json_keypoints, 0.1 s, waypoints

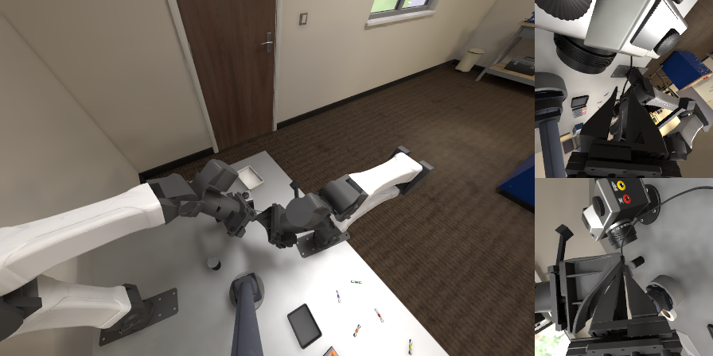R 148 -95 157, 33 75 -58, -25 -52 -82, 5. L 169 -76 151, -22 -63 -74, 35 -76 54, 20. Camera -89 -28 640, 59 -23 -77, -36 -93 0
{"right": {"points": [108.5, -184.7, 226.5, 151.1, -88.6, 167.3, 144.9, -101.5, 147.1]}, "left": {"points": [195.3, 0.3, 240.6, 176.4, -90.9, 162.2, 162.2, -60.2, 140.3]}}

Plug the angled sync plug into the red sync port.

{"right": {"points": [108.8, -184.8, 225.8, 150.8, -90.0, 164.6, 145.8, -100.4, 148.3]}, "left": {"points": [198.3, 8.9, 247.2, 179.6, -81.6, 168.1, 165.3, -50.8, 146.5]}}
